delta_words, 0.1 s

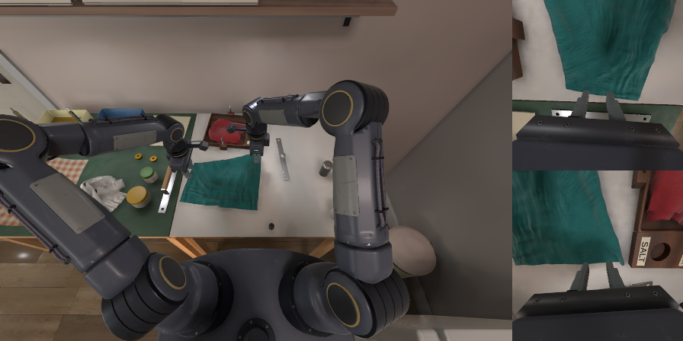R 3 653 491, 0 100 0, 0 0 100, 32. L -252 661 424, 0 100 0, -5 0 -100, 32. Base. Head 0 57. Camera 717, 0 84 54, 100 0 0

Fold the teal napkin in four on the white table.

R left 4 down 2 near 51 cw 1 L left 10 near 46 cw 4 B500500500 E501500
